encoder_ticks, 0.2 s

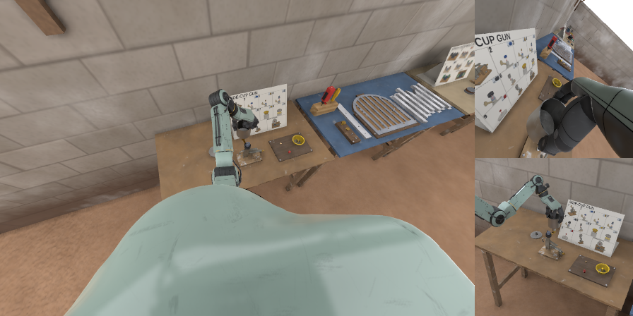R joints 15 32 82 -38 -105 69, 639 -275 246, 0 0 -100, -13 -99 0, 79, tips 19 6 149, 31 104 150, 8 104 150, -14 52 67. Torso joints 819. Base. Camera 92 -24 942, 46 -18 -87, -36 -93 0
2220,2416,2980,1613,854,2837,79,19,6,149,31,104,150,8,104,150,-14,52,67,819,0,0,2048

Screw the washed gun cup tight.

2234,2373,3056,1656,920,2690,80,18,5,149,31,105,150,8,105,150,-14,52,67,819,0,0,2048
